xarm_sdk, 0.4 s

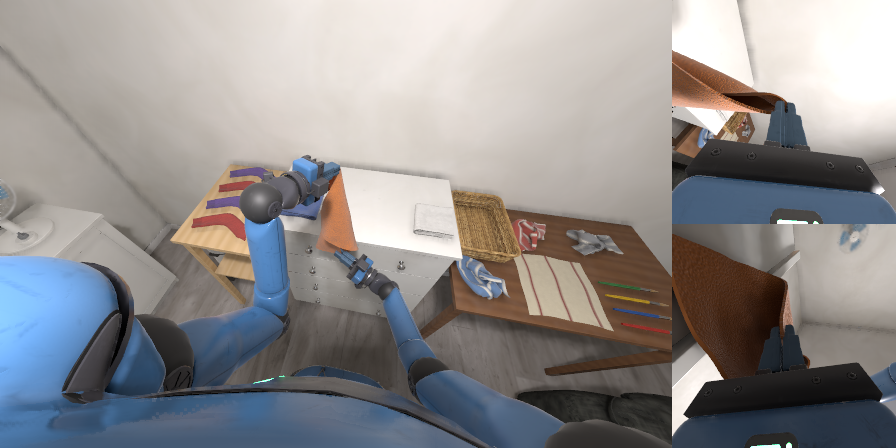R 530 90 401, 39 89 24, -91 40 0, 7. L 551 114 763, 88 -41 -26, 24 -11 97, 2. Base. Head 11 52. Camera 104 15 1117, 61 12 -78, 20 -98 0
right.set_servo_cartesian([529.7, 90.5, 400.7, 0.7, 76.2, 66.8])
right.set_gripper_position(60)
left.set_servo_cartesian([551.0, 113.9, 762.7, 105.0, 0.0, 65.2])
left.set_gripper_position(22)
base.move(0.0, 0.0, 0.0)
head.move(11.5, 51.6)

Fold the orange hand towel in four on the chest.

right.set_servo_cartesian([527.1, 91.5, 392.7, -0.1, 77.3, 65.5])
right.set_gripper_position(0)
left.set_servo_cartesian([550.2, 116.0, 751.1, 107.2, 5.4, 69.0])
left.set_gripper_position(0)
base.move(-0.1, 0.0, 0.0)
